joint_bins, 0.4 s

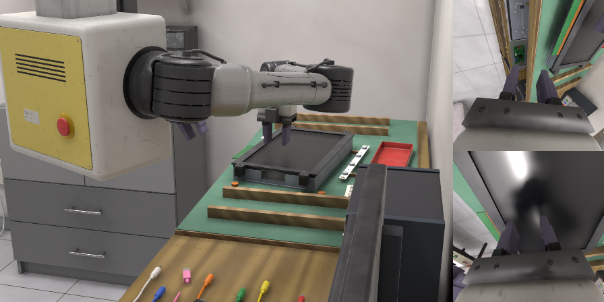R joints 81 14 -91 75 83 -85 45, 589 -24 92, -1 0 -100, 28 -96 0, 40. L joints 62 50 -71 123 76 -69 85, 444 135 116, 13 -44 -89, 25 -85 46, 34. Torso joints 335. Base. Camera -706 -989 586, 71 63 -31, 66 -75 -2

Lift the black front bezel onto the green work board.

127 85 131 62 129 128 105 108 116 150 137 115 156 170 83 92 128 128 128 128
